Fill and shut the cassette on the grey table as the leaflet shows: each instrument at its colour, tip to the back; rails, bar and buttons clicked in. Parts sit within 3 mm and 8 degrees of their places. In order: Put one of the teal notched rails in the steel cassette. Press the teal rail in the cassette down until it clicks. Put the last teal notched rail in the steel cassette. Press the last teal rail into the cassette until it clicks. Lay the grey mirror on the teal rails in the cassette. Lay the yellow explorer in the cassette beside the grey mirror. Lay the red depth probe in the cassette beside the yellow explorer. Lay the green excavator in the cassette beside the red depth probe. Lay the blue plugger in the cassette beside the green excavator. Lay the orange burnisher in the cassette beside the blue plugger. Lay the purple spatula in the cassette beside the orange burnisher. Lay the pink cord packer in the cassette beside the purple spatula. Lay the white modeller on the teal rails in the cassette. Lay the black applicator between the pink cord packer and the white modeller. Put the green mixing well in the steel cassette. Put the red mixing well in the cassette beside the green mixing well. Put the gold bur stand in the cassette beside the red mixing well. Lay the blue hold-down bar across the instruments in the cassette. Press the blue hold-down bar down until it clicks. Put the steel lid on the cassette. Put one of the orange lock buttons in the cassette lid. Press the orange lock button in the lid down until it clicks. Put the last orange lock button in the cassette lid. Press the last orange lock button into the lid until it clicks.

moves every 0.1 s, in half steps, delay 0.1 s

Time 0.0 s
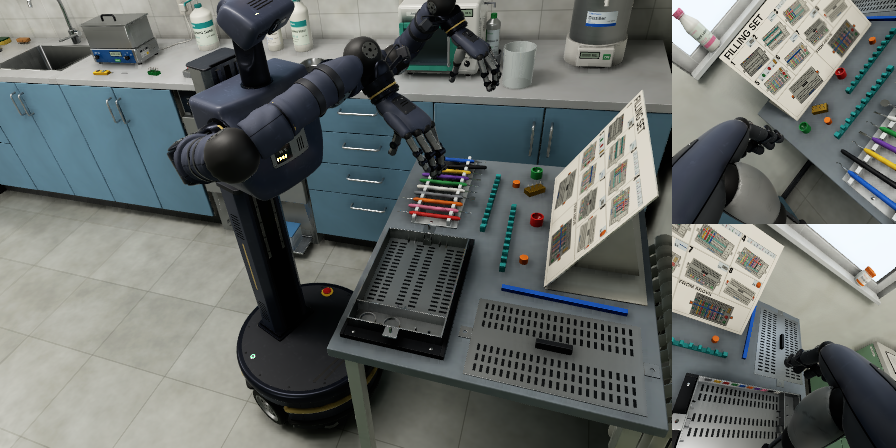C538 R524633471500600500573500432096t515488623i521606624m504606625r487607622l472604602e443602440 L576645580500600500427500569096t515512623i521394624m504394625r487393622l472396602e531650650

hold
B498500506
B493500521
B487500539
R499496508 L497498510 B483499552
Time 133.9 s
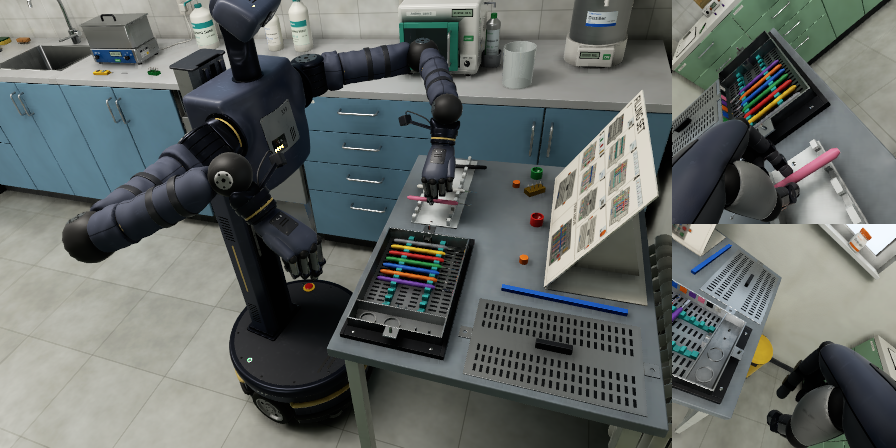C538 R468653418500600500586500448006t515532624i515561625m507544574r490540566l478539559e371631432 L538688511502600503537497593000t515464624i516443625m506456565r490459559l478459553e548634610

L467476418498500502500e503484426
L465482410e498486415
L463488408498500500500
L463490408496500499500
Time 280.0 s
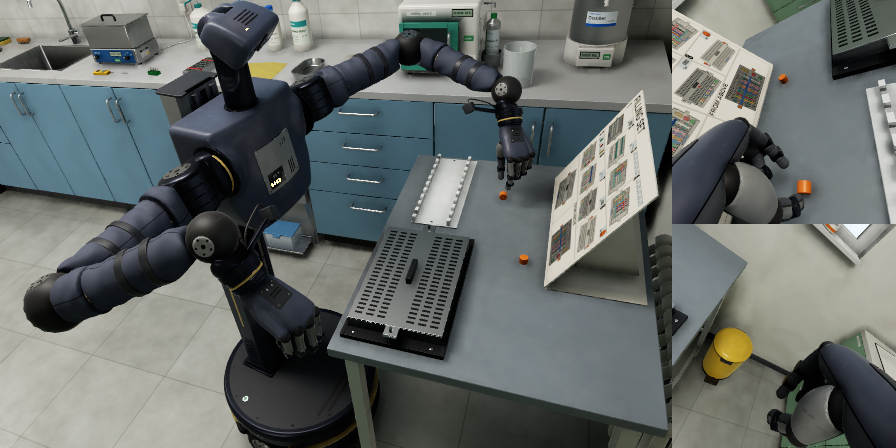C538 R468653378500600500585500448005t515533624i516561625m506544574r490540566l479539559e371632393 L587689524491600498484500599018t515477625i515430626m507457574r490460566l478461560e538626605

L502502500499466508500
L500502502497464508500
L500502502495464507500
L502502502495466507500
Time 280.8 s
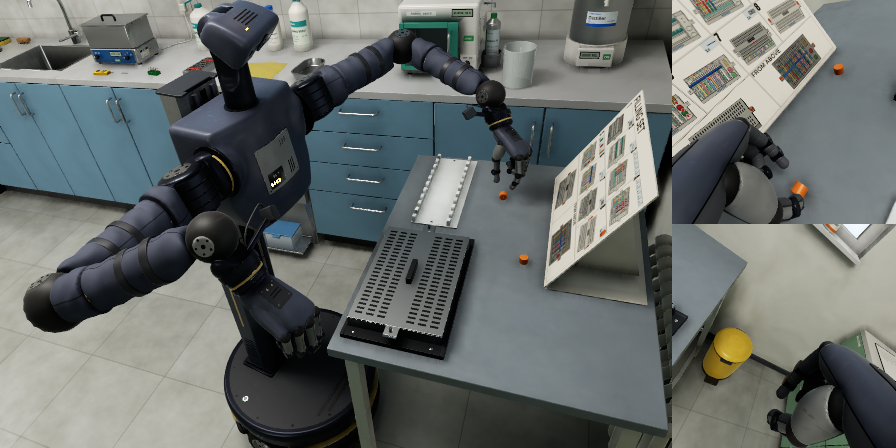C538 R468653378500600500585500448005t515533624i516561625m506544574r490540566l479539559e371632393 L587690524482597485436500577018t515477625i515430626m507457574r490460566l478461560e533627612

L500502502493464507500
L500502502493464507500e490512515
L500502502493464505500
L500504502493466505500
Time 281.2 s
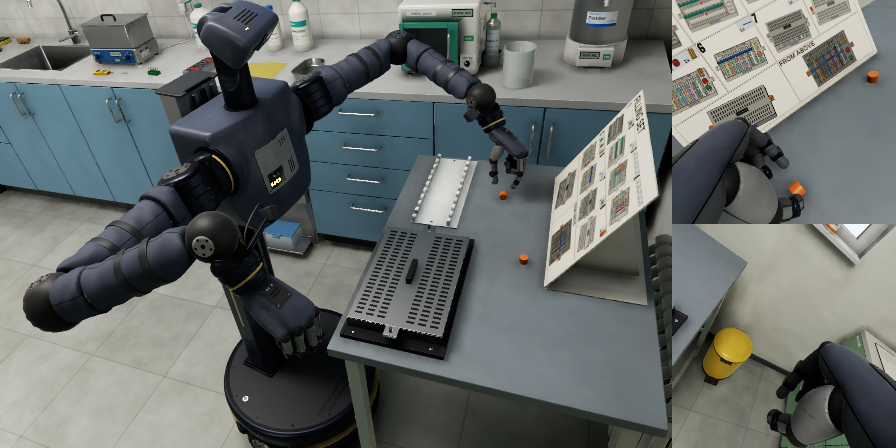C538 R468653378500600500585500448005t515533624i516561625m506544574r490540566l479539559e371632393 L587690524483595475417500556018t515477625i515430626m507457574r490460566l478461560e531628615

L500502502493468505500
L500502502493472503500
L498502502494478501500
L498502502496484501500
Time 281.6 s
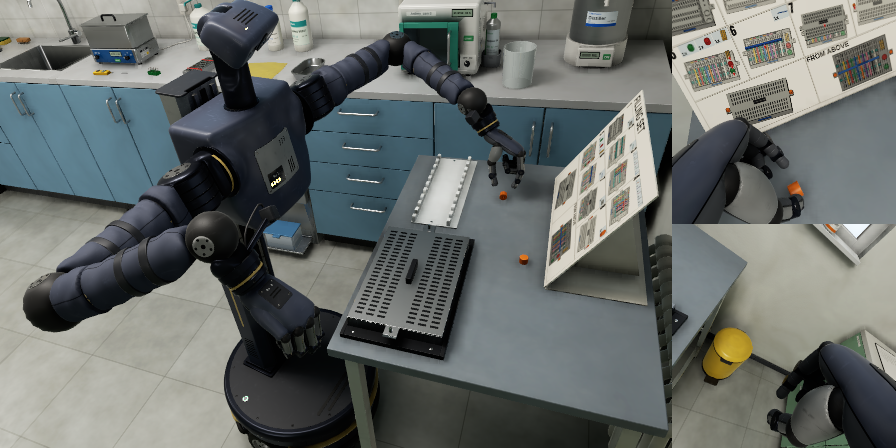C538 R468653378500600500585500448005t515533624i516561625m506544574r490540566l479539559e371632393 L587691524488593466406500535018t515477625i515430626m507457574r490460566l478461560e529630617

L500500502498490502500
L500500500500494500500
L500500498500498500500
hold
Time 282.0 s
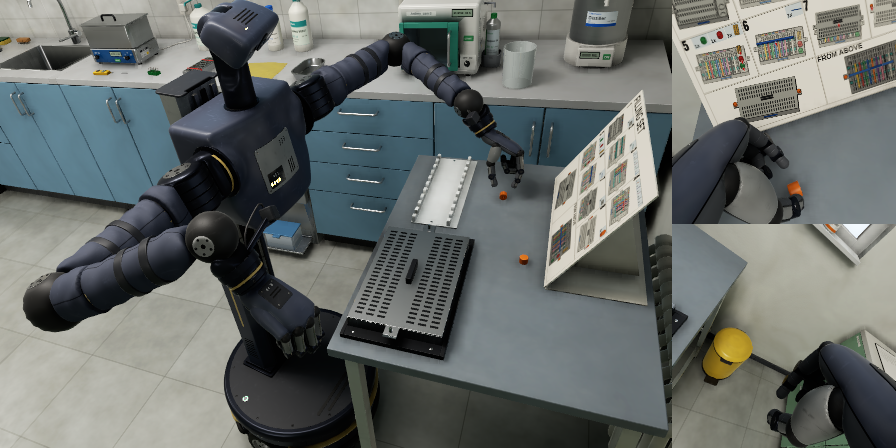C538 R468653378500600500585500448005t515533624i516561625m506544574r490540566l479539559e371632393 L587691524489593464404500530018t515477625i515430626m507457574r490460566l478461560e529630618

L500500500
L500502502
L498514502
L498528500
L500532500
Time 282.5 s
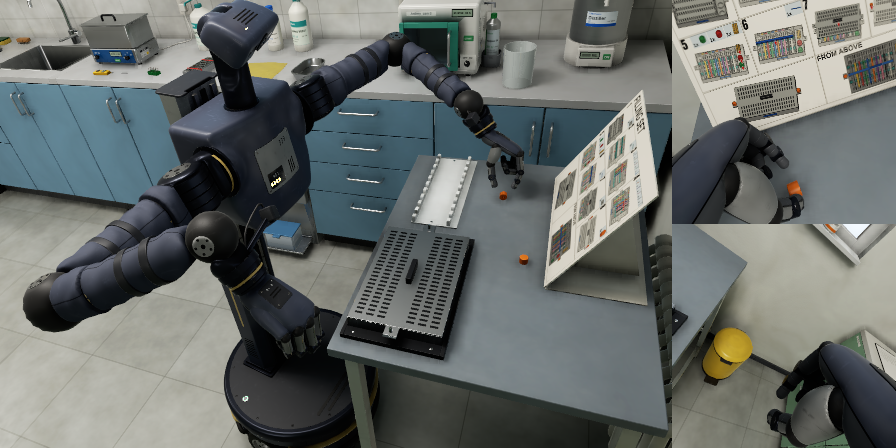C538 R468653378500600500585500448005t515533624i516561625m506544574r490540566l479539559e371632393 L587692524489593464405500530018t515477625i515430626m507457574r490460566l478461560e529630617

L500528500
L500524500
L500518500
hold
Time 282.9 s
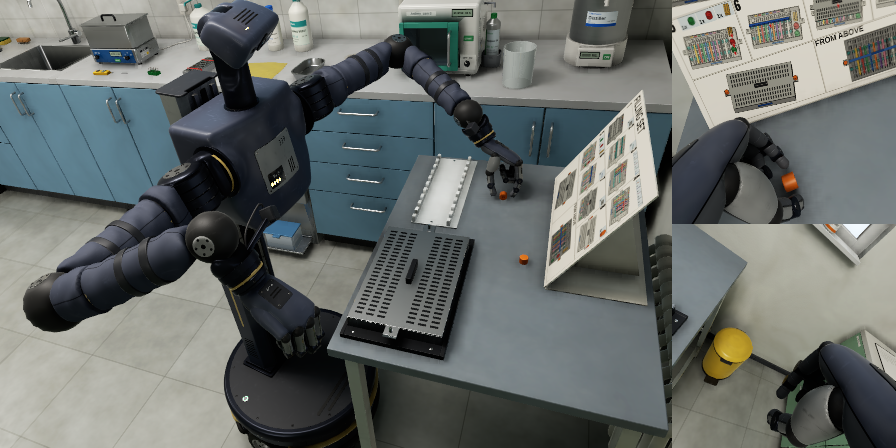C538 R468653378500600500585500448005t515533624i516561625m506544574r490540566l479539559e371632393 L587699524489593464405500530018t515477625i515430626m507457574r490460566l478461560e530631616

L500502500
Lt500494500i500506500
Lt500493500i500507500
Li500507500
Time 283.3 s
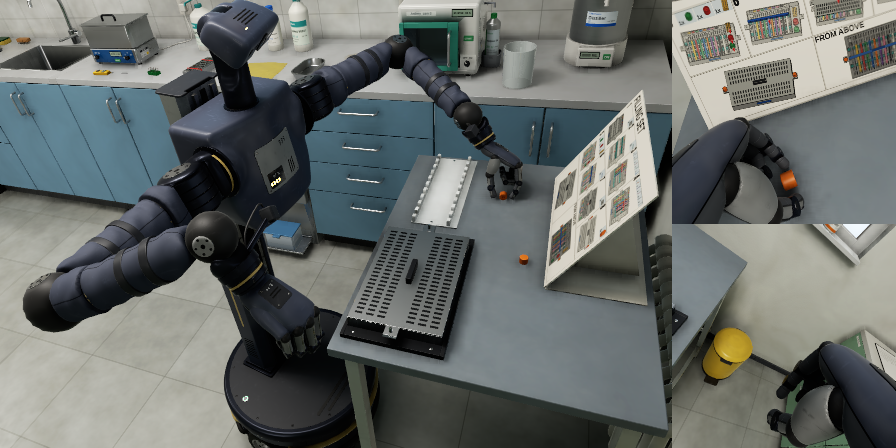C538 R468653378500600500585500448005t515533624i516561625m506544574r490540566l479539559e371632393 L586700524489593464405500530015t515475625i515432626m507457574r490460566l478461560e530632616

Lt500494500i501507500
Lt500495500i501507500
Lt500494500i501507500
Lt500496499i501504499
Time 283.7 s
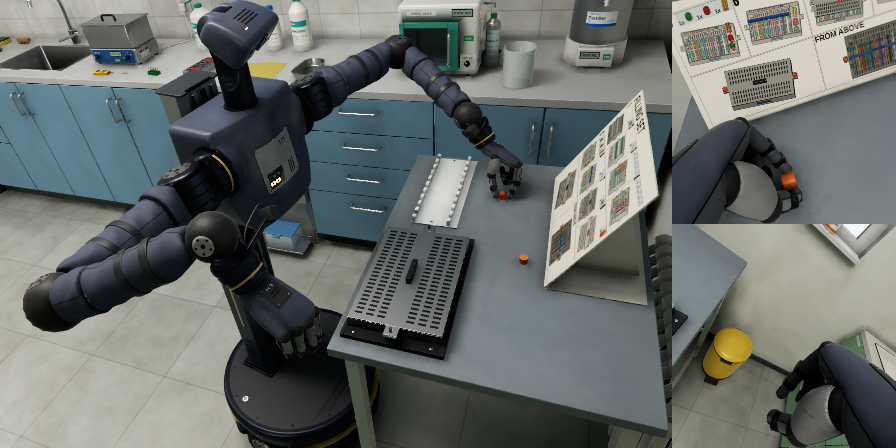C538 R468653378500600500585500448005t515533624i516561625m506544574r490540566l479539559e371632393 L586700524489593464405500530006t516469625i516439627m507457574r490460566l478461560e530632616

Lt500492497i501508497m500500499r500500498l501500499
Lt500488496i502512495m500500497r500500497l501499497
Lt500491497i501510497
Lt500494498i501506498m500500497r500500497
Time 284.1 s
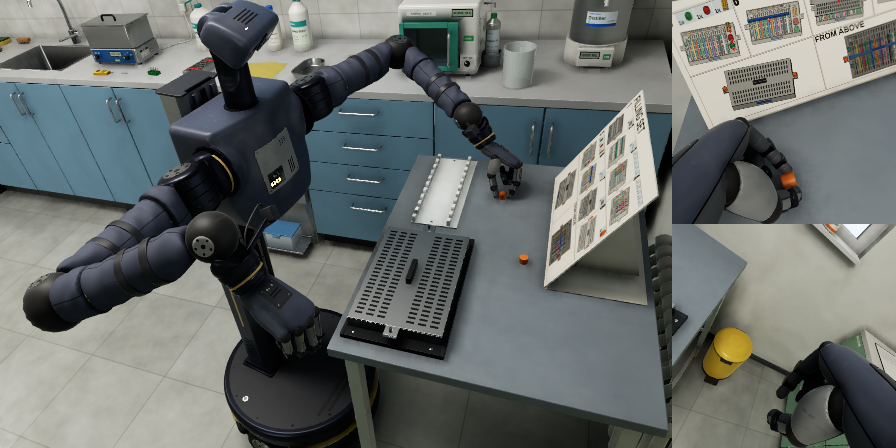C538 R468653378500600500585500448005t515533624i516561625m506544574r490540566l479539559e371632393 L586700524489593464405500530005t516468625i516441626m507457572r490460564l479460557e530632616

Lm500500497r500500497l500500498
Lm500500497l500500498
Lm500500497r500499498
hold
L500498500
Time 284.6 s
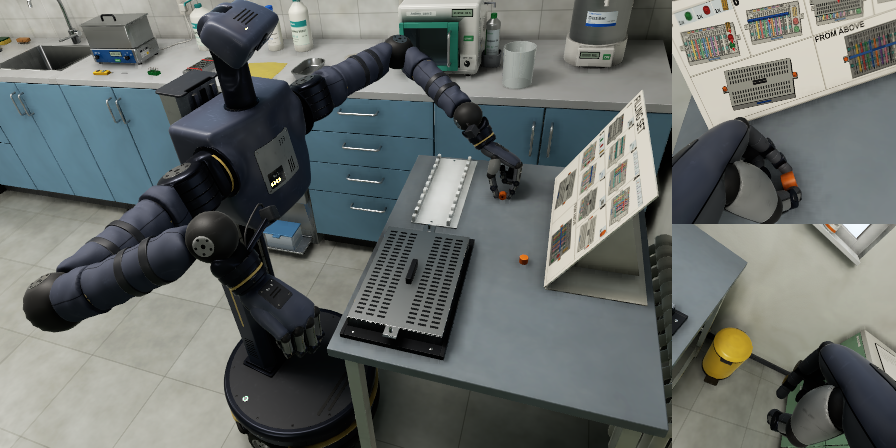C538 R468653378500600500585500448005t515533624i516561625m506544574r490540566l479539559e371632393 L586700524489593464405500530005t516469624i516440626m507456568r490460561l479460555e530632616

L500488500
L500478500504500499500
L498482498513500496500
L497492495521500493500
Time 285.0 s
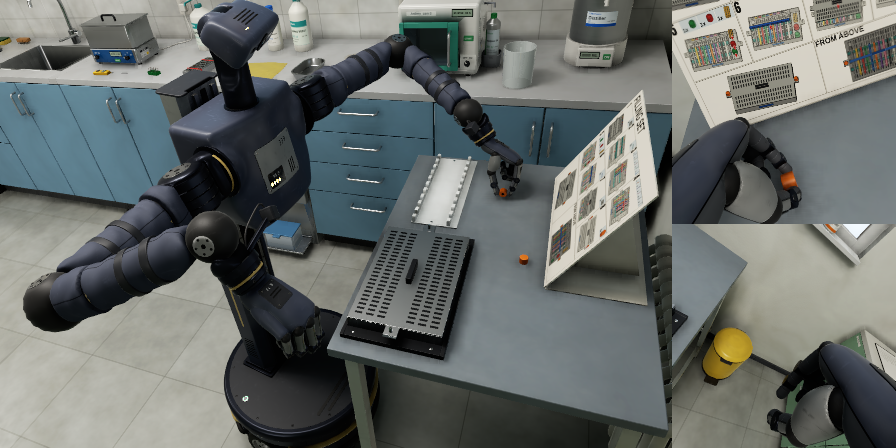C538 R468653378500600500585500448005t515533624i516561625m506544574r490540566l479539559e371632393 L586697524490594468405500530005t516469624i516440626m507456568r490459560l479460555e531631616

L499496494529500492500
L499498494534500491500e526474463
L499498494534500489500m500500499r500499499l500499499
L499496494536500489500
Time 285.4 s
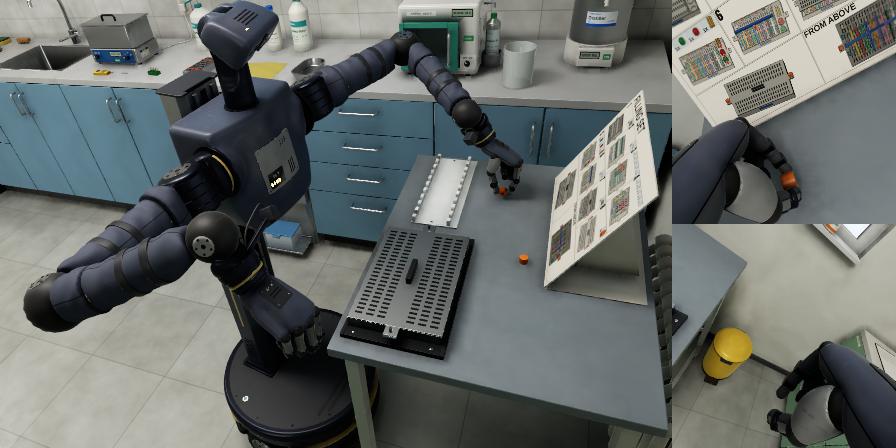C538 R468653378500600500585500447005t515533624i516561625m506544574r490540566l479539559e371632393 L586697524496599488405500530005t516469624i516440626m507456568r490459560l479460555e534628611

L497500493536500489500
L497502492534500489500
L497502492534500489500
L497502493536500489500e526500443
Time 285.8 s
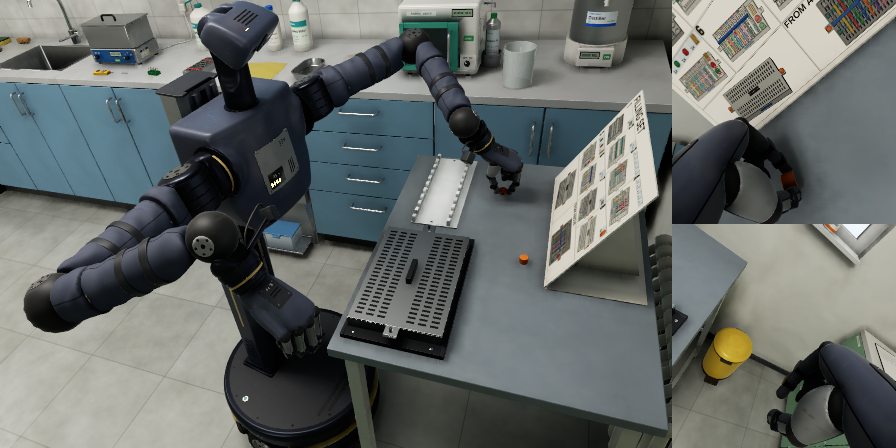C538 R468653378500600500585500448005t515533624i516561625m506544574r490540566l479539559e371633393 L586696523506598518405500530005t516469624i516440626m507456567r490458560l478459554e542622597

L497502493536500489500
L499504494534500491500
L499504494534500491500
L499504494536500489500
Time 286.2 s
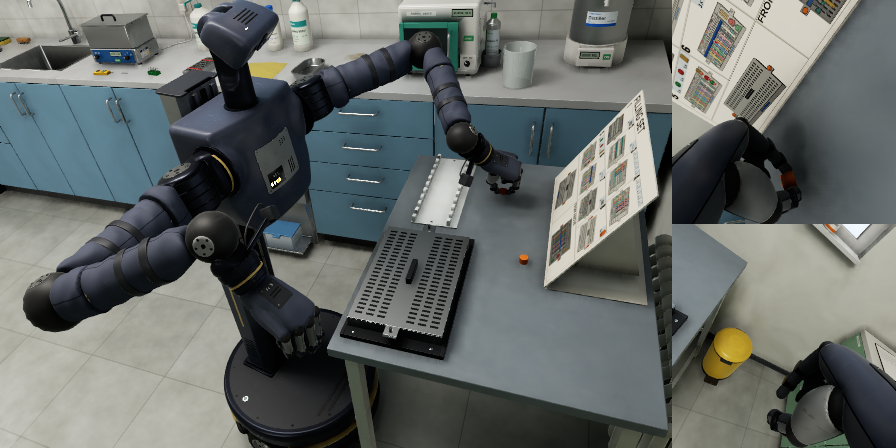C538 R468653378500600500585500448005t515533624i516561625m506544574r490540566l479539559e371632393 L586697523513589543405500530005t516469624i516440626m507456567r490458560l478459554e546622584

L497502493534500489500
L499504496530500490500e511514451
L498506498523500493500
L498508500517500494500
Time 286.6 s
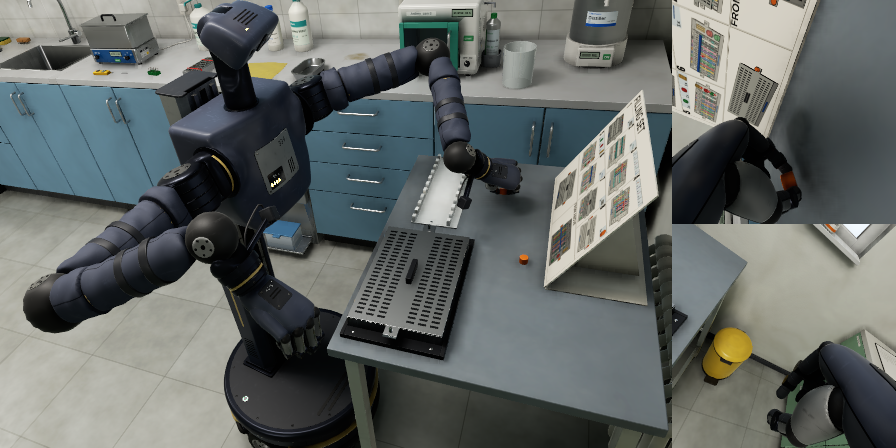C538 R468653378500600500585500447005t515533624i516561625m506544574r490540566l479539559e371633393 L586697523519576562404500530005t516469624i516440626m507456567r490458560l478459554e549623573

L500510500511500495500
L500516500t501496499i501505499
Lt500498500i500502500
L500504500t500501500i500499500
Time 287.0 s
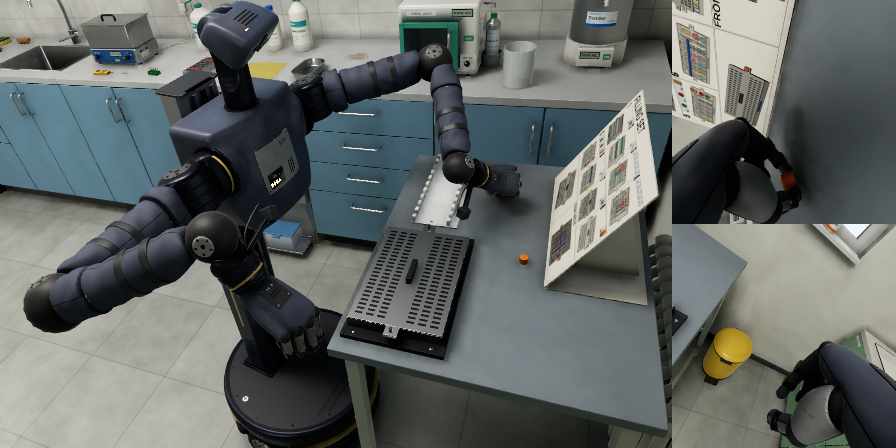C538 R468653378500600500585500448005t515533624i516561625m506544574r490540566l479539559e371633393 L586700523520573565404500530006t516469624i516440626m507456567r490458560l478459554e549625570

Lt500502500i500498500
Lt500503500i500497500
Lt500504500i499496500
Lt500507500i499491499m500500502r500500502l500501502
